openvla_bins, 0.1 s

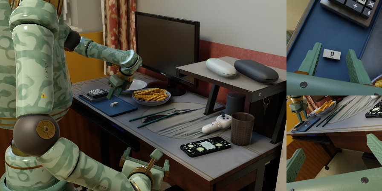R 12 190 1019, 14 -25 96, 95 30 -5, 110. L -133 -1 1519, -39 69 61, 64 -27 72, 45. Base. Camera 579, -1 -94 -35

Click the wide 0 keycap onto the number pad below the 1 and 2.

128 128 128 128 128 128 255 129 128 128 129 127 129 104 128 128 128
